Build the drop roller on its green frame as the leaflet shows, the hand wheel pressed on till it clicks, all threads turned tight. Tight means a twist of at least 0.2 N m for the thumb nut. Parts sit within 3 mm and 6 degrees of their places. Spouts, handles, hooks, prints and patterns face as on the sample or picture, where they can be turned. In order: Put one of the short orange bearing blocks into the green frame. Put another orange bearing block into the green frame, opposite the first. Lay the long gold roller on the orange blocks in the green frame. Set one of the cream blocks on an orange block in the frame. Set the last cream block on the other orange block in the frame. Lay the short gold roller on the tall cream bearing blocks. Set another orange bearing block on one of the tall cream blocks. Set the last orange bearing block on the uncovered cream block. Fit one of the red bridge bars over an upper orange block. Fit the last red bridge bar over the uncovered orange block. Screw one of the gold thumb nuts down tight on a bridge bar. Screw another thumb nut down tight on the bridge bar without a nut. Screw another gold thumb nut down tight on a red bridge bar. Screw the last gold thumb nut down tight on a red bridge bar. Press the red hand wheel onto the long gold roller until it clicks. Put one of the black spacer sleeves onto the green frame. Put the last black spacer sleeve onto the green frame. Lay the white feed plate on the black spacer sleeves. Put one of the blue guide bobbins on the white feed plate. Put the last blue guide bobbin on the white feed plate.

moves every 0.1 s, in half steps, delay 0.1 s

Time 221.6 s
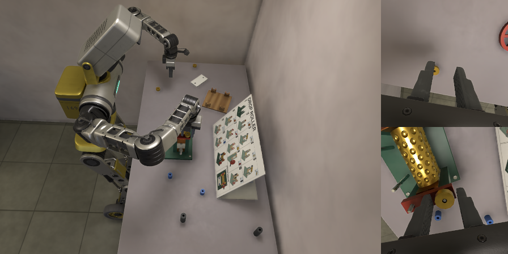C554 R507754417500600500599500486036e474685354 L484759523500600500499500400029e432704574

R500498500500496500500
R500496500500478500500
R501496502500454500500e500500500
R500498500500426500500
R500498500500404500500
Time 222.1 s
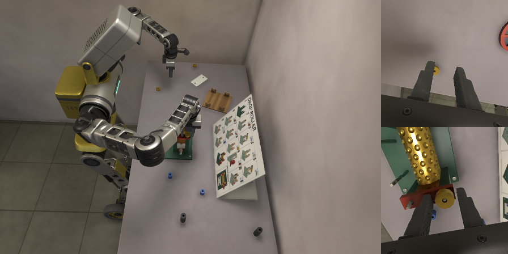C554 R507753417500600500600500503036e474685354 L484759523500600500499500400029e432704574

R500500500500396500500e503514497
R502500499500394500500
R500500500498392501500
R500500500498392501500e503508500
R500500500500394500500
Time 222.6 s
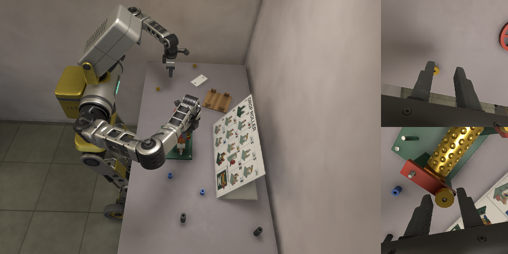C554 R507753417500600500556500583036e475689353 L484759523500600500499500400029e432704574

R500500500500394500500
R500500500500392500500e502510499
R500500500500392500500
R500500500500394500500
R500500500500394500500e502508499
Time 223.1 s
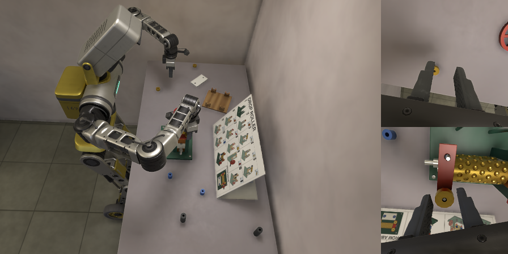C554 R507753417500600500461500592036e475691352 L484759523500600500499500400029e432704574

R500500500500392500500
R500500500500392500500
R500502500500394500500e502510499
R500500500500394500500
R500500500500392500500
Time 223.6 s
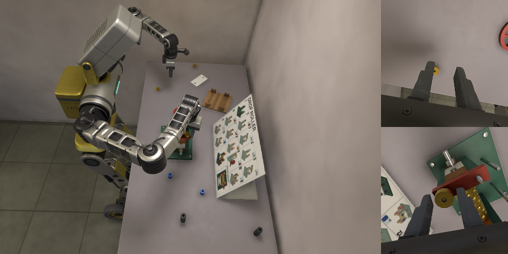C554 R507753417500600500402500518036e476694352 L484759523500600500499500400029e432704574

R500500500500392500500e501504502
R500500500500394500500
R500500500500394500500
R500500500500392500500
R500500500500392500500e501502502
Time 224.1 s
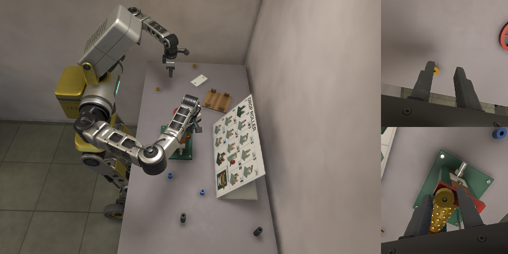C554 R507753417500600500431500428036e476696351 L484759523500600500499500400029e432704574

R500500500499394498500
R500500500499394498500
R500500500500392500500
R500500500501392502500e501504502
R500500500500394500500
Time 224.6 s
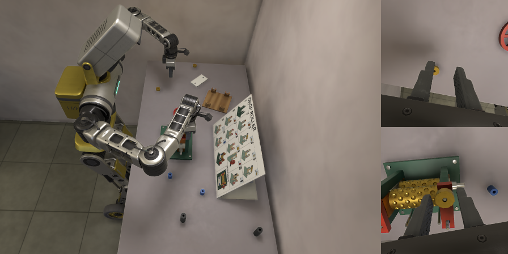C554 R507753417500600500523500403036e477699351 L484759523500600500499500400029e432704574

R500500500500400500464
R500500500500436500500
hold
hold
hold
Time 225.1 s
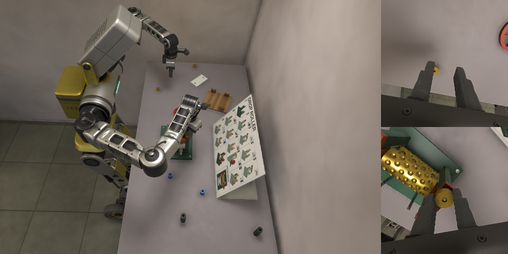C554 R507753417500600500579500439025e477700351 L484759523500600500499500400029e432704574

R500500500500500500500
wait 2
R500500500500522500500
R500500500500548500500e499494498
R500500500500576500500
R500500500500594500500
R500500500500604500500e500490503
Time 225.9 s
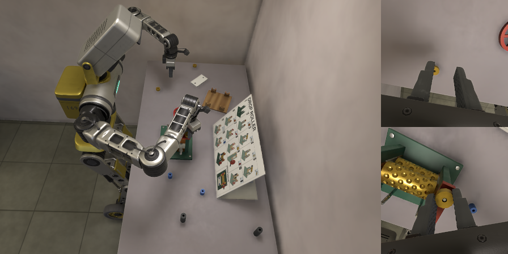C554 R507753417500600500555500417024e477699351 L484759523500600500499500400029e432704574

R500500500500606500500
R500500500500608500500
R500500500500608500500e500490503
R500500500500606500500
R500500500500606500500
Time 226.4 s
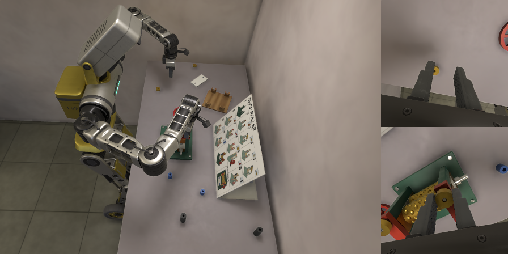C554 R507753417500600500461500408024e476697351 L484759523500600500499500400029e432704574

R500500500500608500500
R500500500500608500500e500490503
R500500500500606500500
R500500500500606500500
R500500500500608500500e498490501
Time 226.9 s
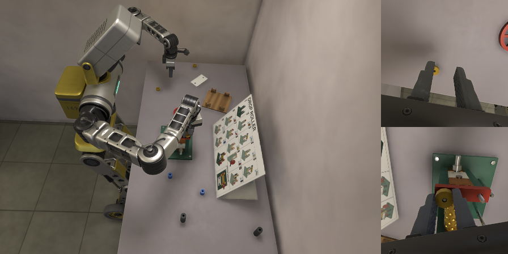C554 R507753417500600500402500481024e476695351 L484759523500600500499500400029e432704574

R501502502500608500500
R501502502500606500500
R501502502500606500500e498488501
R501502502500608500500
R501502502500608500500
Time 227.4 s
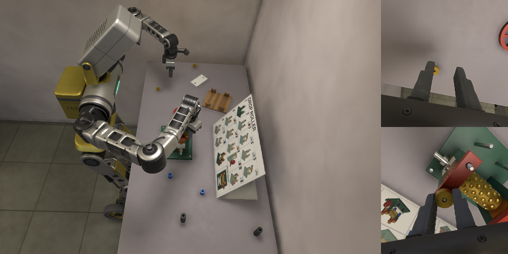C554 R507753417500600500430500572024e476693352 L484759523500600500499500400029e432704574

R501502502500606500500e498486504
R501502502500606500500
R501502502500608500500
R500502500500608500500
R500502500500606500500e498486504
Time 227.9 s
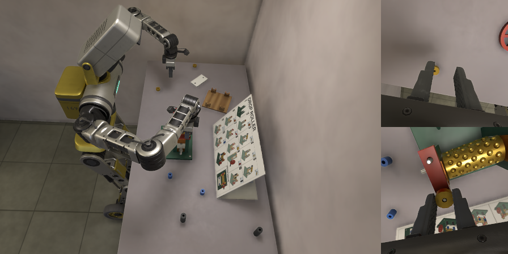C554 R507753417500600500522500597024e475690352 L484759523500600500499500400029e432704574

R500502500500606500500
R500502500500608500500
R500502500500608500500
R500502500500606500500e498484507
R500502500500600500500
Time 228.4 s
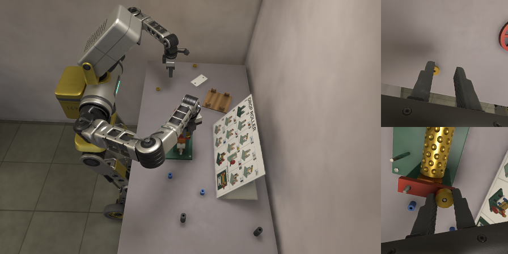C554 R507753417500600500594500535024e475687353 L484759523500600500499500400029e432704574

R500502500500564500500
hold
hold
R500502500500500500500
hold
R500502500500500500512
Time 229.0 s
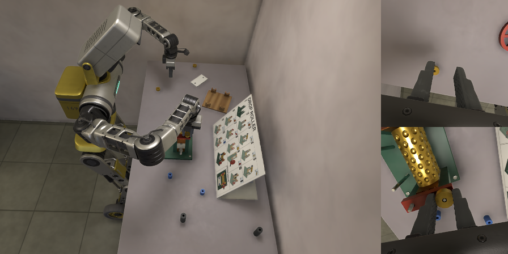C554 R507753417500600500599500487024e474685354 L484759523500600500499500400029e432704574

hold
hold
hold
R500498500500496500500
R500498500500476500500
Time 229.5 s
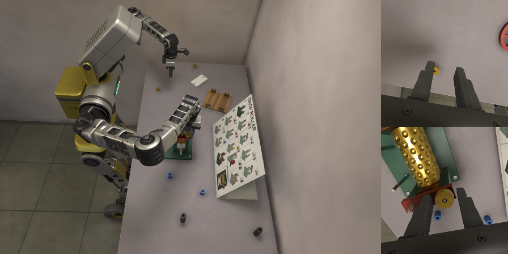C554 R507753417500600500599500487036e474685354 L484759523500600500499500400029e432704574

R500500500500454500500
R500500500500426500500e502506499
R500500500500406500500
R502500499500396500500
R502500499500394500500
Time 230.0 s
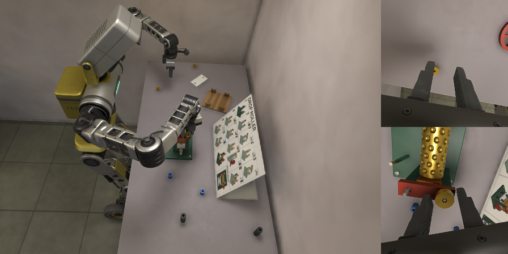C554 R507753417500600500589500547036e475686353 L484759523500600500499500400029e432704574

R500500500500392500500e502508499
R498500501500392500500
R500500500500392500500
R500502500500394500500
R500500500500394500500e503508500
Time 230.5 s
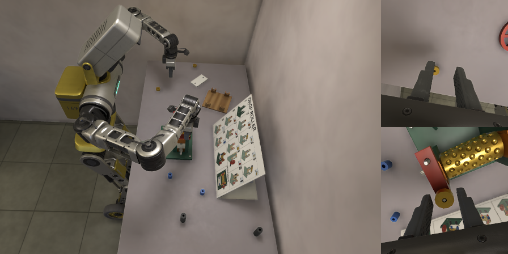C554 R507753417500600500509500600036e475690352 L484759523500600500499500400029e432704574

R500500500500394500500
R500500500499394498500
R500502500499392498500e503506503
R500500500498392501500
R500498500498394501500
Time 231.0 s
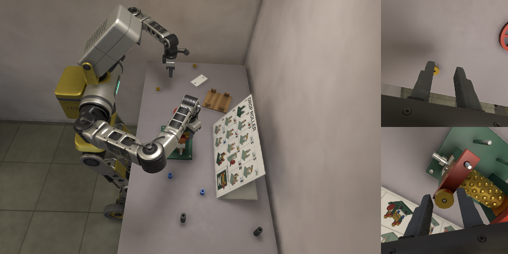C554 R507753417500600500422500562036e476693352 L484759523500600500499500400029e432704574

R500500500500394500500
R500500500500392500500e500506497
R500500500500392500500
R500500500500394500500
R500502500500394500500e501506502
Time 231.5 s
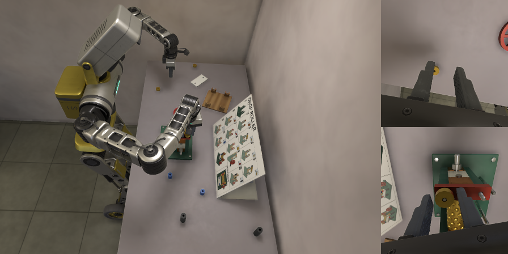C554 R507753417500600500405500469036e476695352 L484759523500600500499500400029e432704574

R500500500500392500500
R500500500500392500500
R500500500500394500500e501504502
R502500499500394500500
R500498500500394500500
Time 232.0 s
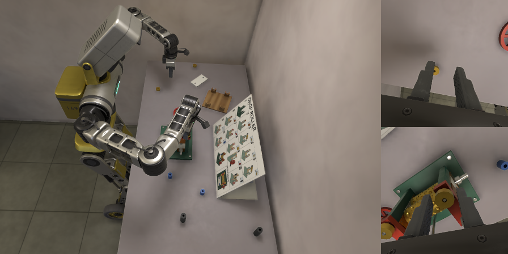C554 R507753417500600500474500403036e476697351 L484759523500600500499500400029e432704574

R500500500500394500500
R500502500500392500500e503504503
R500500500500392500500
R500500500500400500464
R500500500500438500500
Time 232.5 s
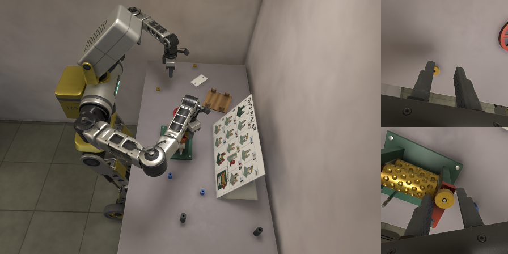C554 R507753417500600500566500425033e477699351 L484759523500600500499500400029e432704574

R500500500500478500500
R500500500500496500500
hold
hold
R500500500500522500500
R500500500500548500500e500490503
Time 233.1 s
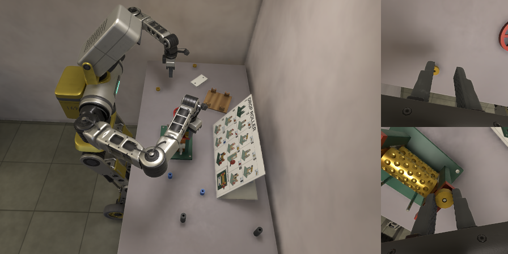C554 R507753417500600500579500439024e477700351 L484759523500600500499500400029e432704574

R500500500500576500500
R500500500500596500500
R500500500500604500500
R500500500500606500500e499494498
R500500500500606500500
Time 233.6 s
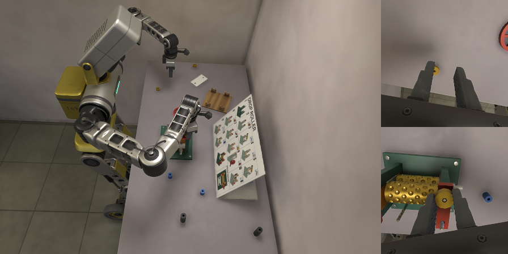C554 R507753417500600500520500402024e476699351 L484759523500600500499500400029e432705574

R500500500500608500500e500488503
R500500500500608500500
R500500500500606500500
R500500500500606500500e500490503
R500502500500608500500
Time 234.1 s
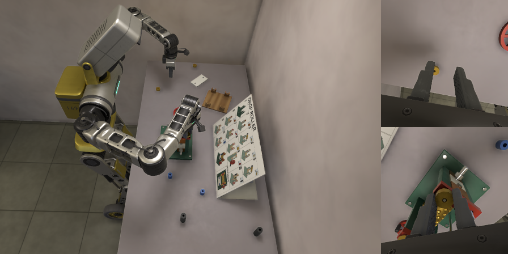C554 R507753417500600500429500429024e476697351 L484759523500600500499500400029e432704574

R500502500500608500500
R500502500500608500500
R500502500500606500500e498488501
R501502502500606500500
R501502502500608500500
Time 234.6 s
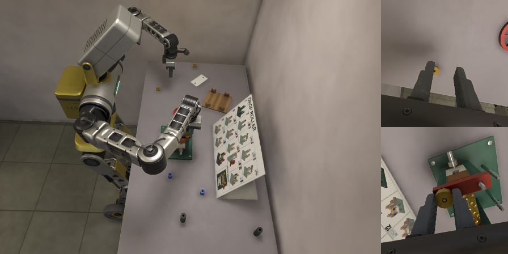C554 R507753417500600500402500521024e476694352 L484759523500600500499500400029e432704574

R501502502500608500500
R500502500500606500500e499486506
R500502500500606500500
R501502502500608500500
R501502502500608500500
